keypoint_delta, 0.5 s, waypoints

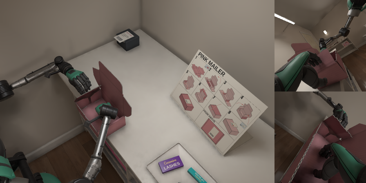R -188 1003 703, 9 99 7, -52 -1 85, 52, tips 14 13 124, 20 81 125, 4 79 125, -13 80 122, -27 82 110. L -308 937 837, 50 69 -53, -48 73 49, 53, tips 15 -13 124, 21 -81 125, 4 -81 125, -12 -82 121, -28 -84 110. Base. Camera 1820, -2 75 66, 100 2 0

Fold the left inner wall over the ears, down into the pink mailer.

R502516500492500509507501484t501506500i500496500m500500500r500500500l500500500 L558490442437533563465570533t500502500i500497500m500498500r500498500l500498500 B500500500
